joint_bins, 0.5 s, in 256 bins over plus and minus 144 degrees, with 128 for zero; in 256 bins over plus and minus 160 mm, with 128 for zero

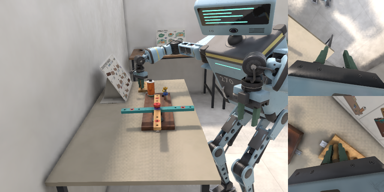R joints 102 94 -83 87 -88 78 -28, 377 -652 42, 0 0 -100, 35 -94 0, 17. L joints 127 69 -77 122 102 -105 54, 414 331 211, 0 1 -100, 0 100 1, 48. Torso joints 345. Base. Camera 1037 789 617, -39 -84 -38, -89 45 -7

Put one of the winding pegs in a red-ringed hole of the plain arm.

135 128 138 135 127 145 128 0 129 128 127 128 128 128 128 112 125 128 128 128
